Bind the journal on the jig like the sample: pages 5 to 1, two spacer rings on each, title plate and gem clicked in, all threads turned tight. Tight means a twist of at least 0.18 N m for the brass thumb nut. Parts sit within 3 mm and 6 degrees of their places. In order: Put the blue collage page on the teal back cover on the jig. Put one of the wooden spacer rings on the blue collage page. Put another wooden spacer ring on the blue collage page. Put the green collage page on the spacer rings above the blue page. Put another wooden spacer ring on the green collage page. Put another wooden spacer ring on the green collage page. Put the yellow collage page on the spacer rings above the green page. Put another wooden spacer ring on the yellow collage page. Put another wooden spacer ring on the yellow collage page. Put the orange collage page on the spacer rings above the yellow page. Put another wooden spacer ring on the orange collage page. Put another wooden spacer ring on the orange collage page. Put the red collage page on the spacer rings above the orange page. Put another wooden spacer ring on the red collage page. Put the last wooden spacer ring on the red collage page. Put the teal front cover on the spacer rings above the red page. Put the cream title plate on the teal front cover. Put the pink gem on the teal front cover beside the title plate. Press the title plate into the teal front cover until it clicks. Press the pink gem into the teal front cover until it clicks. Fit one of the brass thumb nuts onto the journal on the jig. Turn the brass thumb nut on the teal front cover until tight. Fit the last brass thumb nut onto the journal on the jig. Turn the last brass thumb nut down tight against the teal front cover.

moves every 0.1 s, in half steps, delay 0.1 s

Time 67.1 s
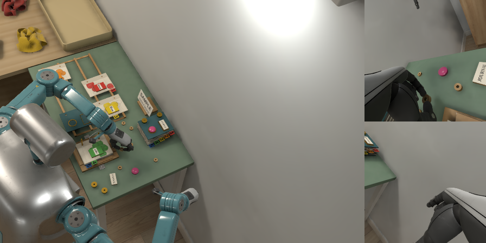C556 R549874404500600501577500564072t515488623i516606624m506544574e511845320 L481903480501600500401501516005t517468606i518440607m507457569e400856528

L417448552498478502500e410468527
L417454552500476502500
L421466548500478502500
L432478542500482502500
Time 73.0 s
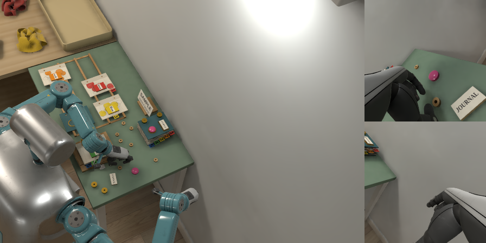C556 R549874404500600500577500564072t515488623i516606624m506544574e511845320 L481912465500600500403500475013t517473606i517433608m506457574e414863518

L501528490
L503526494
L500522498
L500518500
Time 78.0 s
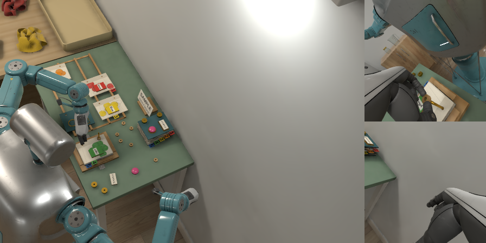C556 R549874404500600500577500564072t515488623i516606624m506544574e511845320 L438897486500600500474500597005t517468606i518439607m506457570e369852534

L500510500
L500508500
hold
hold
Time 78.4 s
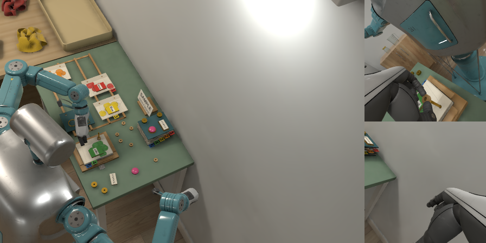C556 R549874404500600500577500564072t515488623i516606624m506544574e511845320 L439899486500600500474500597005t517468606i518439607m506457570e369852534

hold
L500520500
L500538500
L500548500
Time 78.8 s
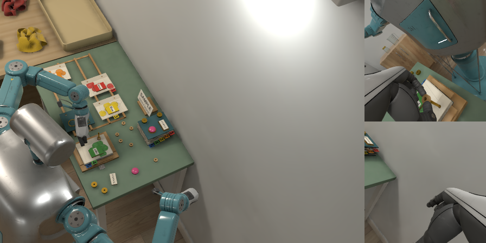C556 R549874404500600500577500564072t515488623i516606624m506544574e511845320 L438901486500600500474500597005t517468606i518439607m506457570e369853534

L500544500
L500536500
L500524500t500499500
L500514500t500499500i500501500
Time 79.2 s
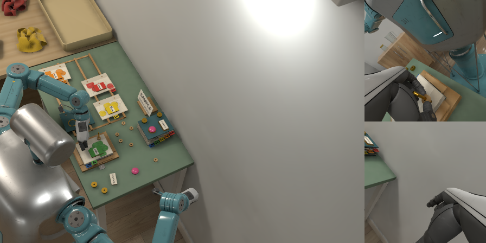C556 R549874404500600500577500564072t515488623i516606624m506544574e511845320 L439910486500600500474500597005t517468606i518439607m506457570e369857533

Lt500501500i500499500
Lt500502500
Lt500503500i500498500
Lt500503500i500497500
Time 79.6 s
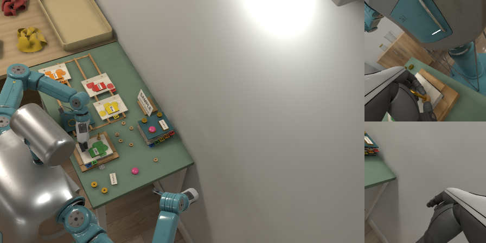C556 R549874404500600500577500564072t515488623i516606624m506544574e511845320 L438912486500600500474500597006t517469606i518438608m506457570e369858533

Li500496500
hold
Lt500501500
hold
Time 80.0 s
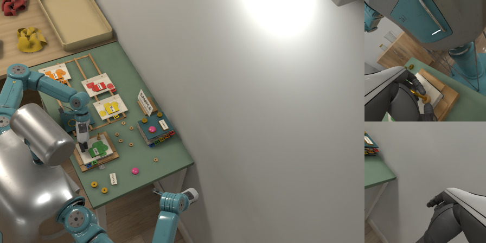C556 R549874404500600500577500564072t515488623i516606624m506544574e511845320 L439912486500600500474500597011t517472606i518434607m506457570e369858533

hold
L501466504t499505500i499495500m500500502
L506434513t498511502i498489500m500500503
L520422535500496500500t498512503i497488502m500500503e507460505
L535430561500492500500m500500503
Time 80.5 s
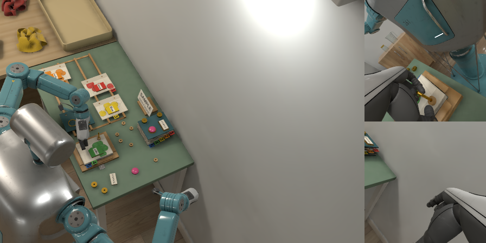C556 R549874404500600500577500564072t515488623i516606624m506544574e511845320 L439905487500600500474500597020t516478607i517429608m506457571e369855533

L544450582500488500500t500504501
L551474593500486500500
L554496598500486500500i500499500
L554510598502486500500e543498497
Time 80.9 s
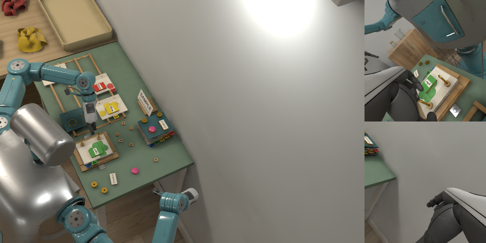C556 R549874404500600500577500564072t515488623i516606624m506544574e511845320 L448894502500600499466501594032t516486609i515421610m506457574e373850534

L554522598502486500500e547500496
L552528597502486500500
L552538595502486500500
L551544591502486500500
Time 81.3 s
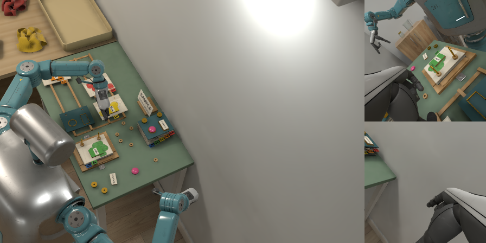C556 R549874404500600500577500564072t515488623i516606624m506544574e511845320 L459897523500600499457501590033t516486609i515420610m506457574e383851533

L539550572502488500500
L528548552502492500500
L515532528
L507512511
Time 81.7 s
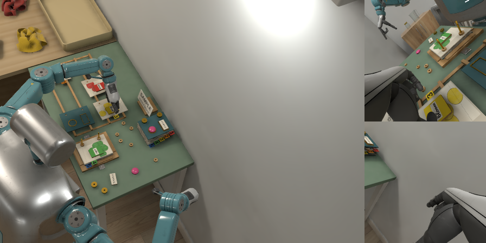C556 R549874404500600500577500564072t515488623i516606624m506544574e511845320 L467907538500600499450501587033t516486609i515420610m506457574e397855529

hold
hold
hold
L496512499
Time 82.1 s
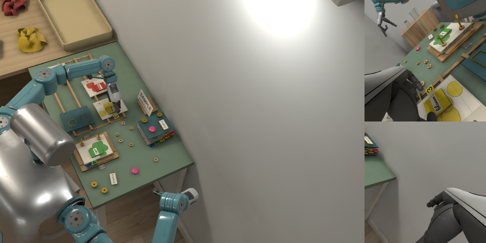C556 R549874404500600500577500564072t515488623i516606624m506544574e511845320 L468908539500600500450500586033t516486609i515420610m506457574e398856529

L492524501
L492528501
L496526499
L500522500
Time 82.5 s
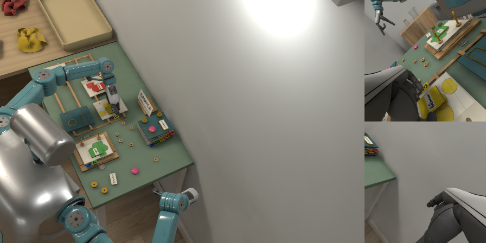C556 R549874404500600500577500564072t515488623i516606624m506544574e511845320 L467913540500600500450500586033t516486609i515420610m506457574e397858529

L500518500e500502498
L500510500e500498500
Le498500500
L500508500500500500500
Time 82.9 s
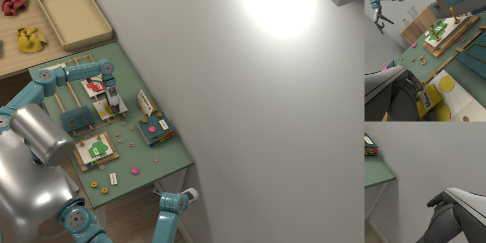C556 R549874404500600500577500564072t515488623i516606624m506544574e511845320 L467915540500600500450500586032t516486609i515420609m506457574e397858529

Lt500497498i500503498
Lt501495498i501505498
Li501505499
Lt501495499i501505500
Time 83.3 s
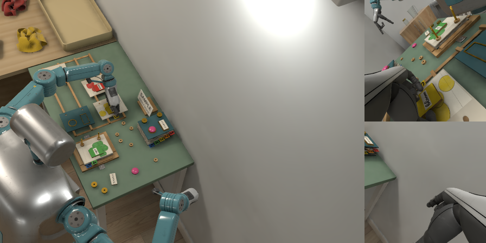C556 R549874404500600500577500564072t515488623i516606624m506544574e511845320 L467915540500600500450500586028t516483607i516423607m506457574e397859529

Lt501495500i501505501
Lt500501500i501505500
Lt499500500i500501500
Lt500495498i500505498m500500498
Lt501489498i501508497m500500497
Lt501488497i501510496m500500497
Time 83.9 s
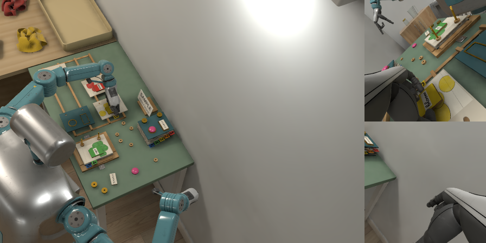C556 R549874404500600500577500564072t515488623i516606624m506544574e511845320 L467915539500600500450500586024t516481606i517428607m506457574e397859529

Li502511497m501500497
Lt501488497m501500497
Lm500500497
Lm500500497
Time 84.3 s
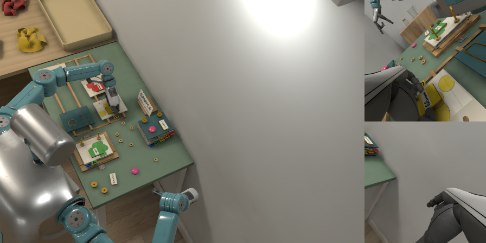C556 R549874404500600500577500564072t515488623i516606624m506544574e511845320 L467915540500600500450500586023t516480606i517428607m507457570e397859529

hold
Lm500500497
L500498500
L500488500
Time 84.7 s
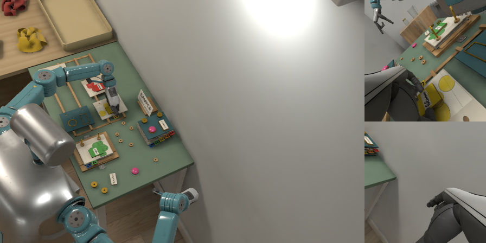C556 R549874404500600500577500564072t515488623i516606624m506544574e511845320 L467915540500600500449500586023t516480606i517428607m506457566e397859529

L499468494m500499498
L498446488
L494434469
L489432442
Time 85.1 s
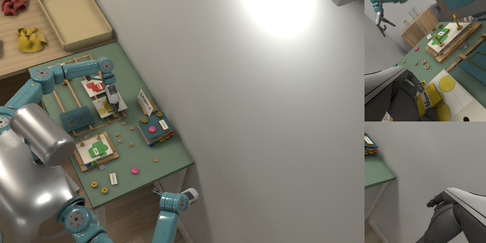C556 R549874404500600500577500564072t515488623i516606624m506544574e511845320 L467908538500600500450500586023t516480607i517428607m506456563e395856530

L484440419e452472516
L481450409498502502500e456474511
L480462403
L480472401
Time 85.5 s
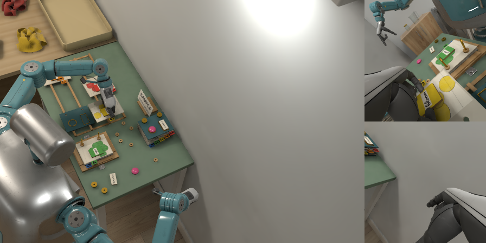C556 R549874404500600500577500564072t515488623i516606624m506544574e511845320 L463896521499600500450500587023t516480607i517428608m506456563e386851533

L481478399498502500500
L479482397
L479488397498502502500e494488501
L481494397e502486500
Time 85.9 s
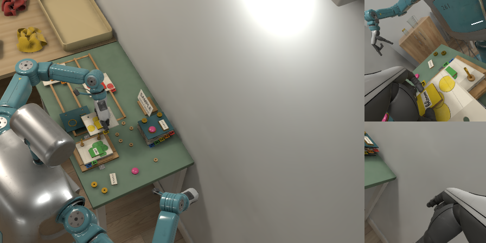C556 R549874404500600500577500564072t515488623i516606624m506544574e511845320 L459891499499600500451500587023t516480607i517428608m506456563e381849533

L482504401
L481512411498502502500
L486520434
L494524465
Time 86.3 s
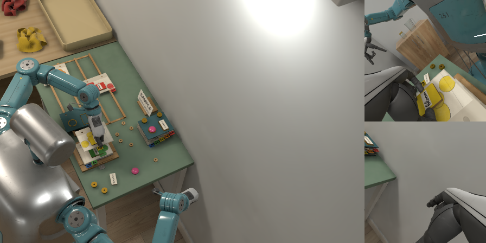C556 R549874404500600500577500564072t515488623i516606624m506544574e511845320 L455893480498600500452499588023t516480607i517428608m506456563e382847533

L497522490
hold
hold
hold
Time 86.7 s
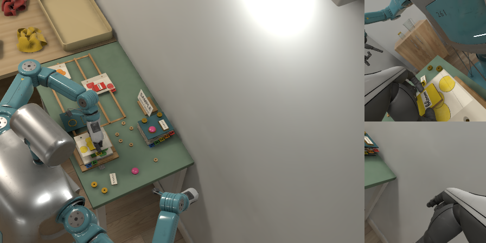C556 R549874404500600500577500564072t515488623i516606624m506544574e511845320 L454896477498600499452500588023t516480607i517428608m506456563e383849533

L502504500
L502508502500498500500
L502510500
L500510500
L500510500
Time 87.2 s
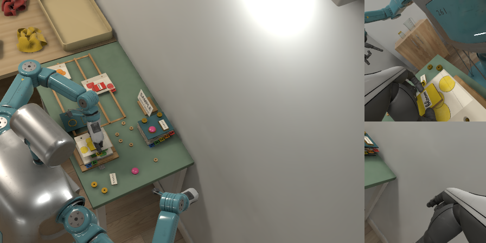C556 R549874404500600500577500564072t515488623i516606624m506544574e511845320 L455897477498600499451500587023t516480607i517428608m506456563e383850533

L500510500
hold
hold
hold
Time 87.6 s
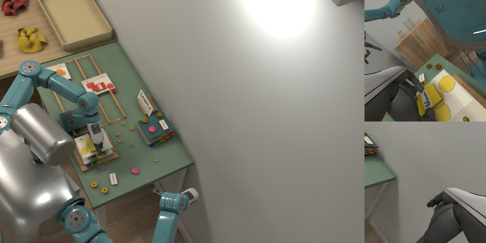C556 R549874404500600500577500564072t515488623i516606624m506544574e511845320 L454899477498600499451500587023t516480607i517428608m506456563e383851533

L500516500
L500532500
L500540500e500514498
L500538502e500512498
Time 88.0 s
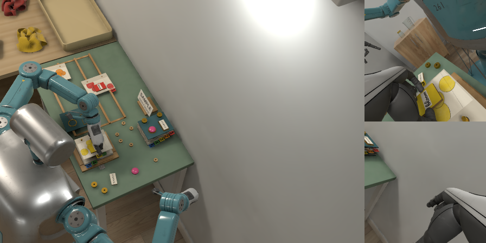C556 R549874404500600500577500564072t515488623i516606624m506544574e511845320 L455902477498600499451500587023t516480607i517428608m506456563e383853533

L500530500e500512498
L500522500t502491497i501508497m500499499e502512498
Lt500497499i500503499m500499500e502504500
Lt500501500i500499500m500501500
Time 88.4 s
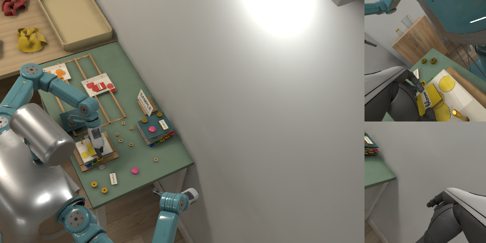C556 R549874404500600500577500564072t515488623i516606624m506544574e511845320 L455909477498600499451500587023t517480607i517428607m506455563e383855533

Lt499502500i500499500m500501501
Lt499503500i500498500
L500500500t498503500i500498500
Lt500503500i500497500
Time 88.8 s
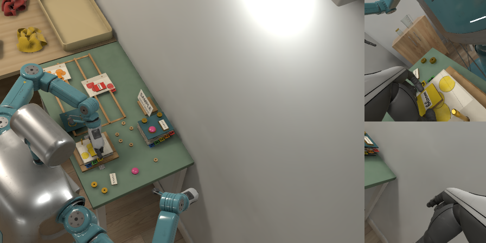C556 R549874404500600500577500564072t515488623i516606624m506544574e511845320 L455909477498600499451500587026t516482607i517426608m506456564e383855533

Lt500502500m500500504
Li499498500m500500506
Lm500500506
Lm500500505
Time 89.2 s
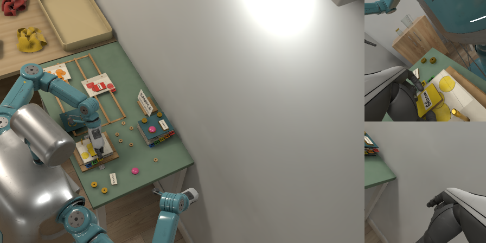C556 R549874404500600500577500564072t515488623i516606624m506544574e511845320 L455909477498600499451500587030t516484607i517423608m506456567e383855533

hold
hold
L502482500t501495499i501506500m500500503
L508468499500496500500t501489499i501511500
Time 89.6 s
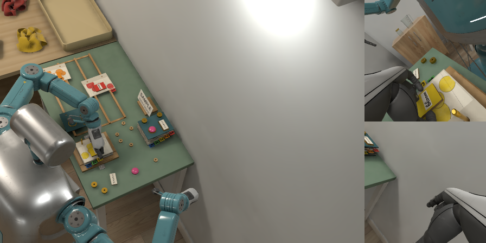C556 R549874404500600500577500564072t515488623i516606624m506544574e511845320 L455909477498600499451500587030t516484607i516422608m506456572e383855533

L533470498500484500500t500497499i500503499m500500501
L559482499500472500500t500501500i500501500
L583492500500460500500t500500501i500503500
L597498500500452498500t500498500
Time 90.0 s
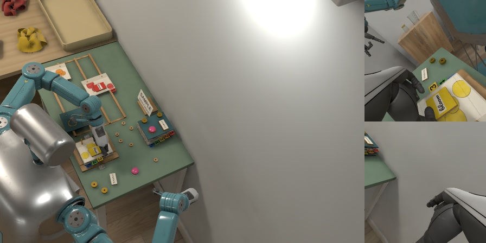C556 R549874404500600500577500564072t515488623i516606624m506544574e511845320 L461904477498600499442500582022t516479606i517428607m506456574e387853532

L603504501500448498500t501496500e567484478
L605506501502448498500t500499500
L603508501502450498500t501495498i501505498m500500498
L603512499502450498500t500499500i500501500m500500501
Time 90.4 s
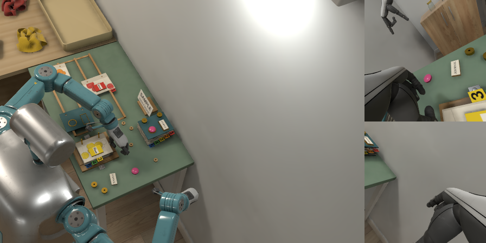C556 R549874404500600500577500564072t515488623i516606624m506544574e511845320 L482904477498600499417500556017t517476606i517433607m506456574e401850528

L603512501502448498500t500499500i500501500m500500501
L603514501502448498500t500499501i499498501
L603518501502448496500
L599522500502452496500
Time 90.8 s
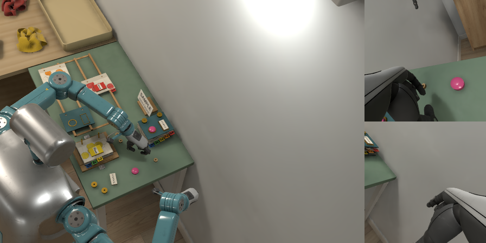C556 R549874404500600500577500564072t515488623i516606624m506544574e511845320 L503906477499600499403499523014t517474606i517434607m506456574e417850519

L581524500502460498500i500499500
L557526499502470500500e545508449
L530518500502484498500
hold
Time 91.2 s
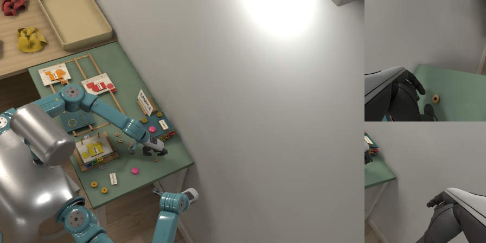C556 R549874404500600500577500564072t515488623i516606624m506544574e511845320 L520911477499600500400499494013t517473607i517433608m506456574e430853506

L502500502
hold
hold
L501512496
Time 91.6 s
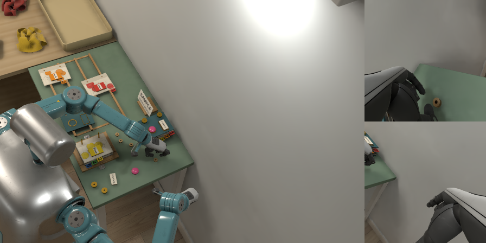C556 R549874404500600500577500564072t515488623i516606624m506544574e511845320 L522912477500600500400500492013t517473607i517433608m506456574e431853505

L499522492e501524494
L499528490e501530492
L499528494e499528494
L500524498e499526496
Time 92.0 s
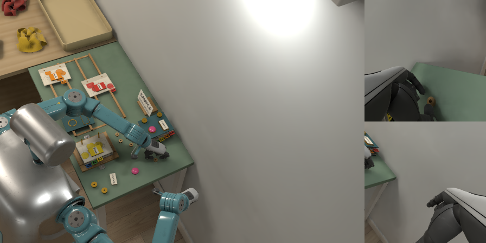C556 R549874404500600500577500564072t515488623i516606624m506544574e511845320 L522916476500600500400500492013t517473607i517433608m506456574e431857504

L500518500e499524496
L500510500
L500504500
hold
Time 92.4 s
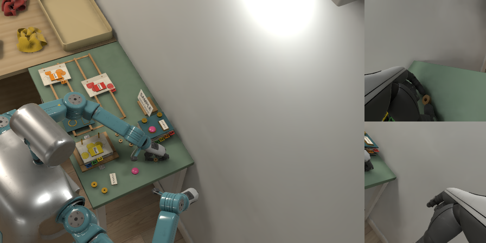C556 R549874404500600500577500564072t515488623i516606624m506544574e511845320 L522919475500600500400500492013t517473606i517433607m506456574e431861503

Lt501497500i500502501
Lt500495500i500504501
Li500504501
Lt500497500i500505500
Li500505500
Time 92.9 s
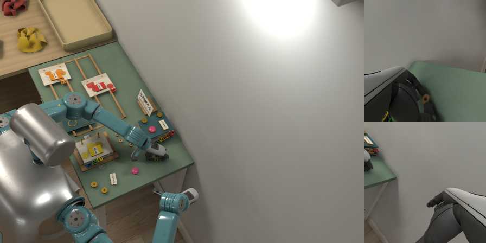C556 R549874404500600500577500564072t515488623i516606624m506544574e511845320 L522919475501600500400501492008t517469606i518436607m506456574e431861503

hold
Lt500502499i500501499m500500499
Lt500501499m500500497
Lt500499499i500501500
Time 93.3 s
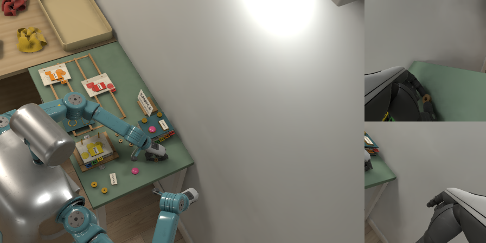C556 R549874404500600500577500564072t515488623i516606624m506544574e511845320 L522919475501600500400501492006t517469606i518439607m506456574e431861503

L498500500m500500497
hold
L500500500i500502500m500500498
hold
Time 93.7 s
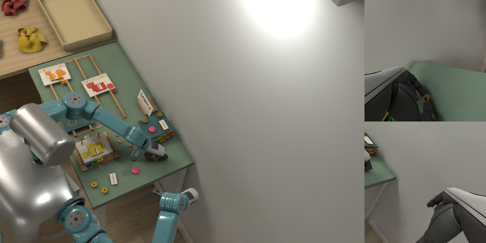C556 R549874404500600500577500564072t515488623i516606624m506544574e511845320 L522919475500600500400500492006t517468606i518439607m507456570e431861503

hold
Li500501500
Li500499500m500500501
Lt500501500
Lt500502500i500498500
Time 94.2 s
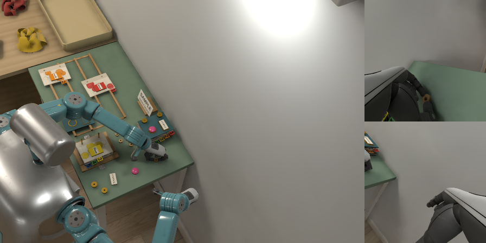C556 R549874404500600500577500564072t515488623i516606624m506544574e511845320 L522919475500600500400500492006t517468606i518439608m507456570e431861503

Lt500503501i500497500
Lt500503500
Lt500501500
Li499498500
L500500500500488500500
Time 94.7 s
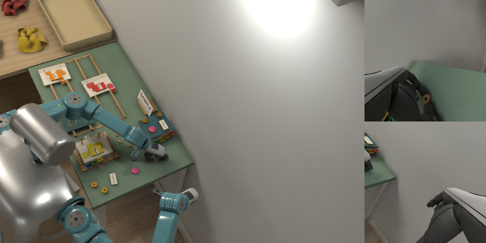C556 R549874404500600500577500564072t515488623i516606624m506544574e511845320 L522919475500600500400500492011t517472606i518436607m507456570e431861503

L500498500500468500500
L500498498500456500500
L500498498500450500500m500500501
L500502498500460500500m500500502
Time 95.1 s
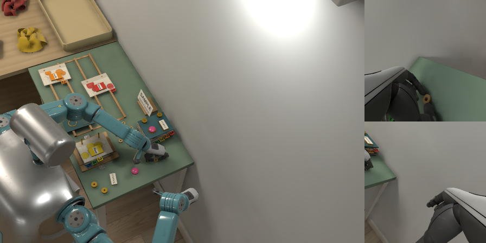C556 R549874404500600500577500564072t515488623i516606624m506544574e511845320 L522919475500600500404500473011t517471606i517434607m507456570e432861501

L500504500500480500500m500500503
L500506500t500495500i500504500m500500503
hold
Li500504501
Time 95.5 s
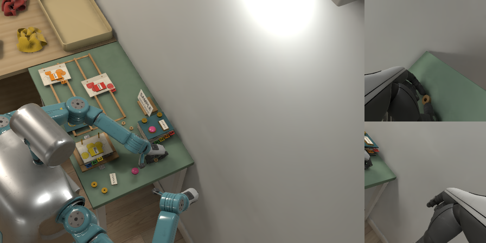C556 R549874404500600500577500564072t515488623i516606624m506544574e511845320 L522919475500600500410500456010t517470606i518435607m507456573e434862498

Li500504501
Lt500502500i500501500
Lm500500498
L498504498t500499499i500502499m500500497
